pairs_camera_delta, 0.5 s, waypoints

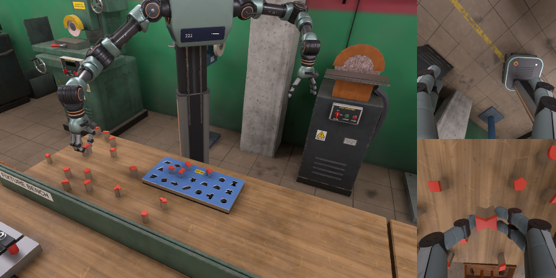R -512 33 1113, -1 85 53, -33 50 -80, 23, tips 0 -21 145, 12 19 147, -12 20 146. L 492 -243 1401, 0 85 53, -95 17 -28, 126, tips 0 75 145, 12 -74 147, -12 -74 147. Base. Camera 730, 0 -85 -53

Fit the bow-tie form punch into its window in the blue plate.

R: position x=+5 y=+3 z=-3 rotation rx=+0.3 ry=-0.1 rz=+0.2 grip=-15 thumb thumb_x=+0 thumb_y=+10 thumb_z=-3 index index_x=+0 index_y=-7 index_z=-3 middle middle_x=+0 middle_y=-7 middle_z=-2 | L: position x=+5 y=+5 z=-2 rotation rx=+0.2 ry=-0.1 rz=+0.2 | base forward=+98 left=+57 turn_left=+0.1
